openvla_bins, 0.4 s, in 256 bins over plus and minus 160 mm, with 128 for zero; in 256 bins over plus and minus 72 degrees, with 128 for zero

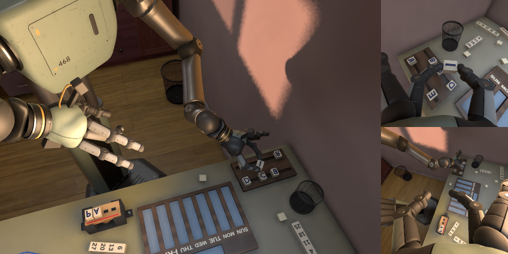R -169 -6 585, 58 2 81, 63 62 -47, 36, tips 0 -38 145, 23 103 128, 0 16 147, -23 103 128. L 238 116 946, 78 57 26, -37 75 -55, 24, tips 0 34 145, 23 -103 128, 0 -8 147, -23 -103 128. Base. Camera 974, 0 -60 -80

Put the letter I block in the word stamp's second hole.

128 128 128 128 128 128 73 128 128 128 128 128 128 128 128 128 128 128 128 84 139 119 128 145 150 19 128 128 128 128 128 128 128 128 128 128 128 128 128 128 128
